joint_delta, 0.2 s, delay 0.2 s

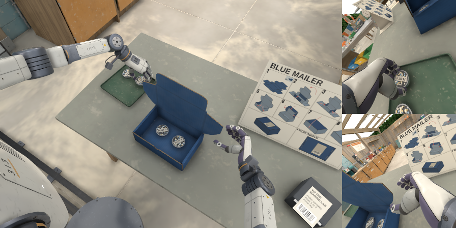R joints 53 50 -89 66 13 32 127, 614 -213 915, 1 93 -37, 100 -1 0, 60, tips 15 9 124, 21 84 125, 4 84 125, -13 85 121, -27 87 109. L joints 50 29 -54 39 -85 56 102, 650 278 808, 3 2 -100, -45 89 1, 48, tips 15 -17 124, 22 -81 125, 4 -78 125, -12 -73 122, -28 -75 109. Torso joints 805. Base. Camera 227 -311 1656, 38 35 -86, 67 -74 -1

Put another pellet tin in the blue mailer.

R500500500499500500500499t501501500i500500500m500500500r500500500l500500500 L446662474840455483704485t501482496i499513498m500507498r500500500l500500500
